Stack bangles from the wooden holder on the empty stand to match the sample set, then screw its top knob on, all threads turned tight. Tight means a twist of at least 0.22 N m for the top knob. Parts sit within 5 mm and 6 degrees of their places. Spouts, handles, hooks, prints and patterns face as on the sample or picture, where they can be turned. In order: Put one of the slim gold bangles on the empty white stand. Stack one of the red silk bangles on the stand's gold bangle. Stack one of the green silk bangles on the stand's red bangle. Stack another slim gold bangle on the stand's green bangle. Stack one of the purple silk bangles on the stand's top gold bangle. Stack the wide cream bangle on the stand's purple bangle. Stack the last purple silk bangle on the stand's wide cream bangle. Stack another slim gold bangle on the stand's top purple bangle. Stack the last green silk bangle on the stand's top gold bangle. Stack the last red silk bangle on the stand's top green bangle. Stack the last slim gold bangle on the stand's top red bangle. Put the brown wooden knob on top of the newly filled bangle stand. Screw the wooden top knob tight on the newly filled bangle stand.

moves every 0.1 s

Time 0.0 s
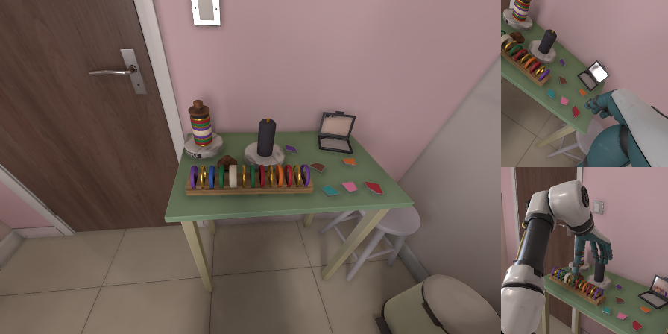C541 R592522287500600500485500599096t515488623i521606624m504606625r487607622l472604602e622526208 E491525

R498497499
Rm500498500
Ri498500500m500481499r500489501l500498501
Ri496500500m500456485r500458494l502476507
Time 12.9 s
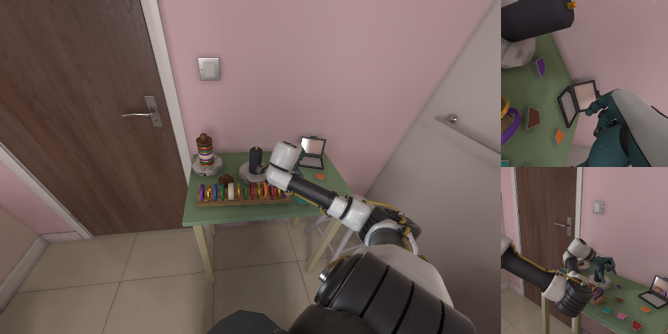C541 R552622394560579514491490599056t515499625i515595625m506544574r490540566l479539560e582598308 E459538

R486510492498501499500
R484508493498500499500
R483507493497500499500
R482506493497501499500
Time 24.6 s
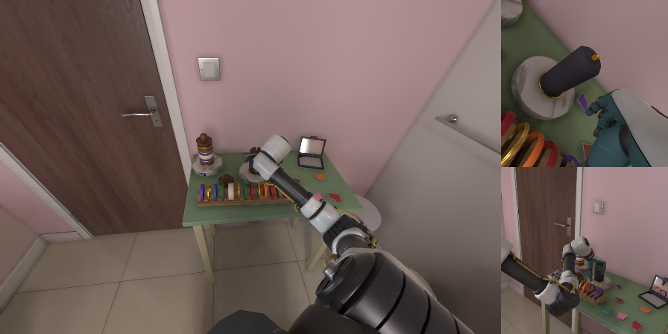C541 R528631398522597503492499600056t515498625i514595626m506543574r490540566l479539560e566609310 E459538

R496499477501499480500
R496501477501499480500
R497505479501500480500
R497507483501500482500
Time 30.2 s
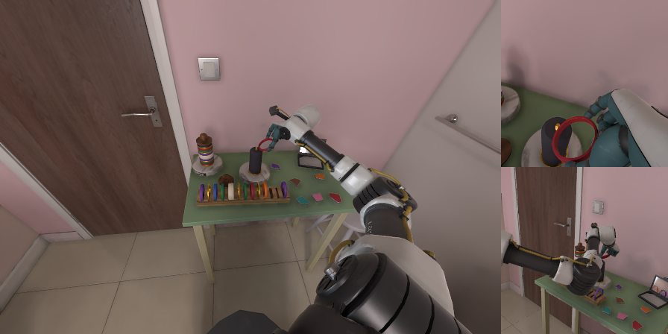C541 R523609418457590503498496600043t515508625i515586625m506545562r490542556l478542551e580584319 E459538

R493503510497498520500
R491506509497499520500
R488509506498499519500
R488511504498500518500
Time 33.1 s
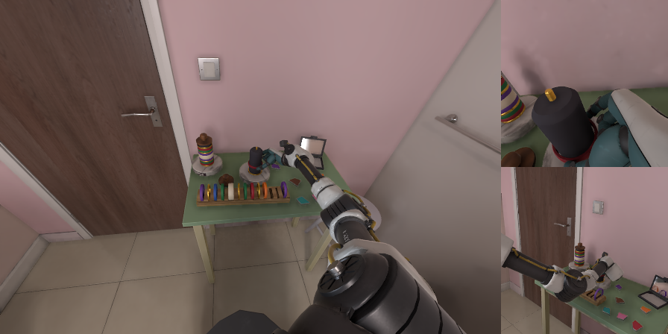C541 R515644423421561498496499600043t516508625i515586625m506545562r490543556l478542551e563600320 E459538

R500521498t499517499
R500510498
hold
hold
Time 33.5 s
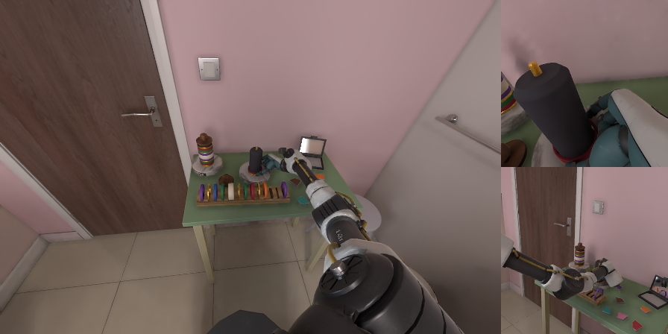C541 R515650423421561498496499600043t514508625i515586625m506545562r490543556l478542551e559602321 E459538

Rt502517499
hold
R499498498t501509500i501492500
R499499498t499500500i500500501
R500499498t499498500i500502500
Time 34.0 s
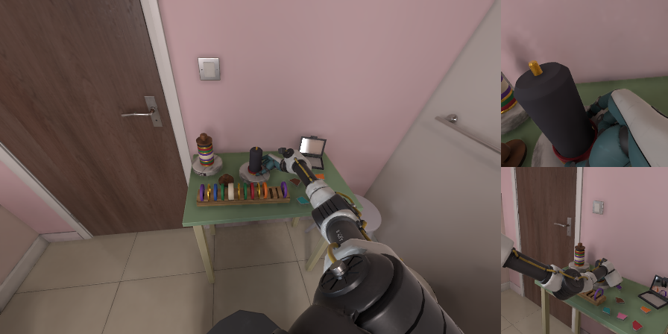C541 R515651423421562498496499600044t515507625i515587626m506545562r490543556l478542551e559602321 E459538

Rt499496500i500503500
R500497498t499492500i500508500m500499503r500499502l500499501
R499495498t500493500m500499506r500497504l500500503
R501490498r500499505l500499504
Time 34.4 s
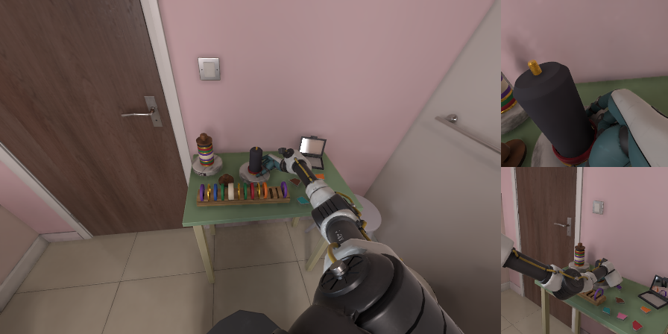C541 R515651423421561498496499600053t514501625i515594626m506544564r490542557l478541552e559602321 E459538

R503483498m500500506r500499503
R505474498501501497500i500499500m500500506r500500502l501497504
R505464498502501491500m500500505r500500502l501498503
R505458497502501485500r500500502l501499503
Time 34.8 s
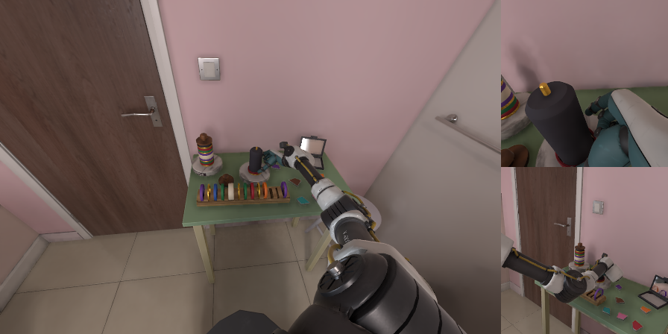C541 R516642423425566499497498600056t515498625i515595626m506544573r490541562l478539557e566600319 E459538

R504455498503502482500r500500502
R504456498504502481500m500500501r500500502
R504457498504502480500r500500502l500500501
R503458496503502480500
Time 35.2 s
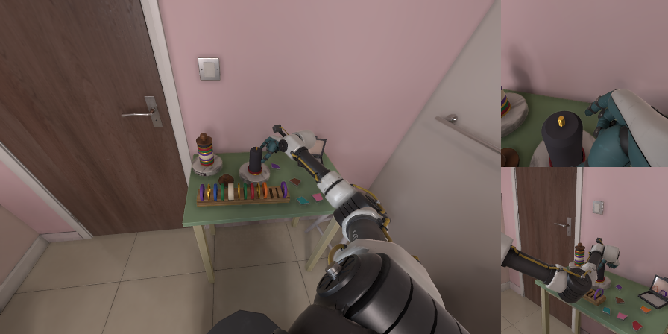C541 R519625423445583504498494600056t515498625i515595626m506544574r490541564l479539559e572595319 E459538

R501458492503501481500r500500501
R496466484503501481500r500499501
R490478473503501480500
R484491465503502480500
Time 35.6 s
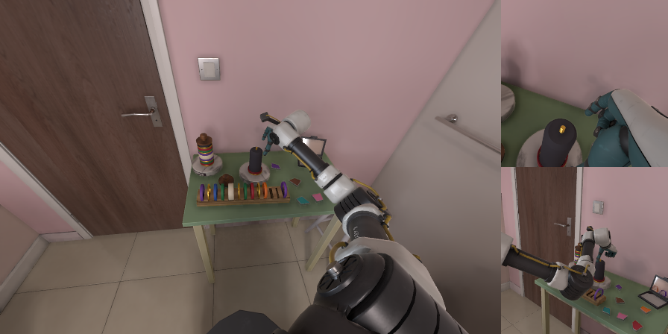C541 R519613419467594508498490600056t515498625i515595626m506544574r490540566l478539559e571594320 E459538

R481498462503502480500
R479503463503501480500
R479505463503501480500
R478506463502501480500
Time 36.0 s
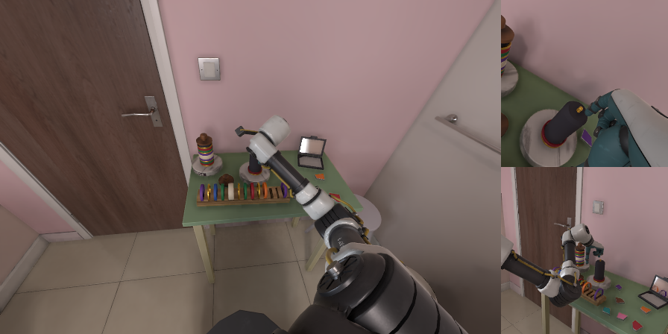C541 R513613403498599515498485599056t515498625i515595626m506544574r490540566l478539559e559608316 E459538

R478506462502502480500
R478509463503502480500
R479513464503501480500
R480519468502501480500
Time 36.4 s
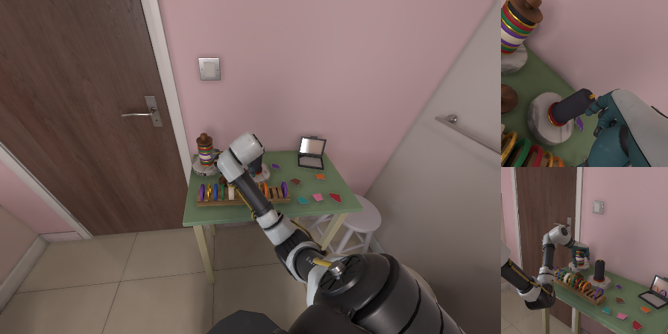C541 R506617388525595519496482598056t515498625i515595626m506544574r490540566l478539559e533623305 E459538

R482526474502502479500
R485531483502502480500
R489534492503501481500
R494530499503501484500
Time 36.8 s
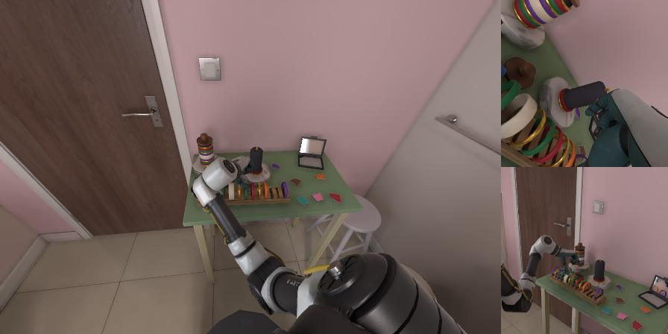C541 R501627382548586520494480598056t515498625i515595626m506544574r490540566l478539559e517630290 E459538

R497522502502501488500
R499512502501500493500
hold
hold
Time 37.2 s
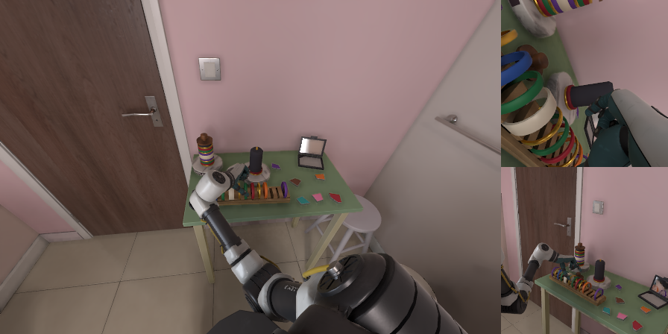C541 R500635382560577522491479597056t515498625i515595626m506544574r490540566l478539559e515630287 E459538

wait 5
R500499499
hold
hold
R500498499
hold
